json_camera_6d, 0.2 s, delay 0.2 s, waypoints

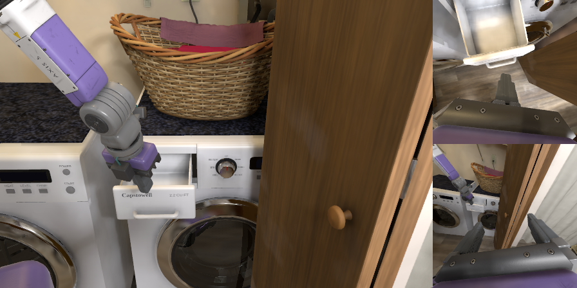R 154 65 151, 0 -22 97, 94 -34 -8, 94. L -152 88 747, 12 65 75, 94 17 -31, 0. Camera 1311, 1 -88 -48
{"right": {"position": [0.154, 0.065, 0.151], "rotation": [-0.349, -0.913, -0.210, 0.937, -0.340, -0.077], "gripper": 0.094}, "left": {"position": [-0.152, 0.088, 0.747], "rotation": [0.326, -0.737, 0.592, 0.937, 0.170, -0.305], "gripper": 0.000}}

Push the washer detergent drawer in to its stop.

{"right": {"position": [0.154, 0.065, 0.151], "rotation": [-0.348, -0.913, -0.210, 0.937, -0.340, -0.077], "gripper": 0.094}, "left": {"position": [-0.151, 0.141, 0.801], "rotation": [0.135, -0.802, 0.582, 0.991, 0.101, -0.091], "gripper": 0.000}}
